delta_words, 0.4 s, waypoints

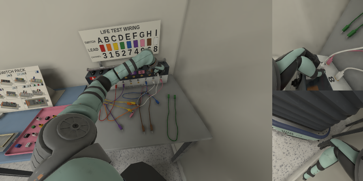R 218 963 -294, 19 88 -44, -23 47 85, 81, tips 13 -10 103, 18 89 104, 3 90 105. L 124 388 564, -5 94 34, -99 0 -14, 11, tips 13 -23 104, 13 -56 106, 6 -37 54. Base. Head 41 37. Camera 1346, -7 69 73, 99 10 0

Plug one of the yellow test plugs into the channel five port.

R right 0 tipaway 0t500500500i500500500m500500500 L left 1 up 12 near 8 tipaway 0 open 3t499501500i500499500m499500506 B500500500
